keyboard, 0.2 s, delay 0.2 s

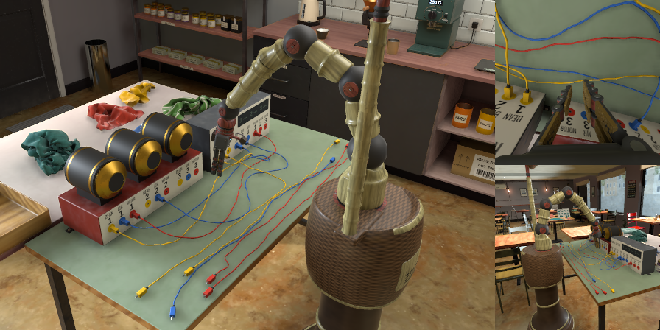R -106 1034 1696, -17 98 5, -23 1 -97, 24. Base. Camera 1135, 1 51 86, 100 -1 0

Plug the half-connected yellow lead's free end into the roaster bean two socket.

> a16 f2 s46 q5
